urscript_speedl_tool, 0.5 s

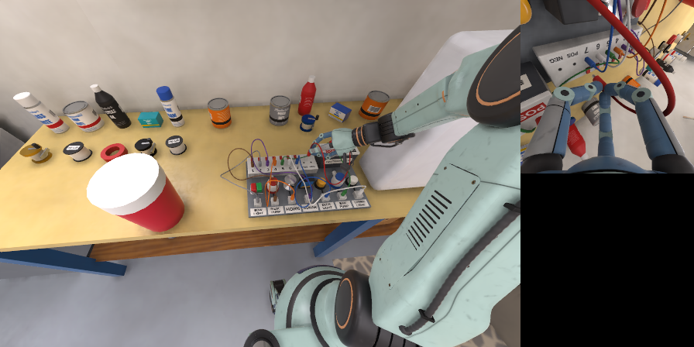R 197 481 449, -67 67 31, -60 -74 29, 4, tips 0 -17 147, 7 0 143, -7 0 143. Base. Head -5 55. Camera 639, 0 82 57, 100 0 0

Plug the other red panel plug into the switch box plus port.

speedl(in_tool([-0.035, -0.046, 0.069, -0.03, 0.01, 0.00]), a=5)
rq_move(249)
set_thumb([0.000, 0.000, 0.000])
set_index([0.000, 0.000, 0.000])
set_middle([0.000, 0.000, 0.000])
set_base([0.000, 0.000, 0.000])
set_head([0.00, 0.00])
